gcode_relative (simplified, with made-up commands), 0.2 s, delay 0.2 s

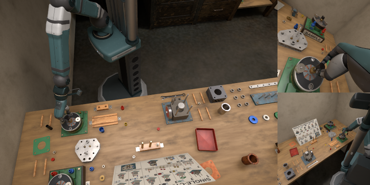R 510 358 126, 4 3 -100, 80 60 5, 7, tips 16 31 124, 15 61 125, 6 44 63. Base. Camera 361 872 1014, -27 -41 -87, -83 56 -1

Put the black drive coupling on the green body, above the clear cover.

G91 G1 X-0.7 Y1.5 Z-10.5 A0.0 B0.0 C0.0 S0.0
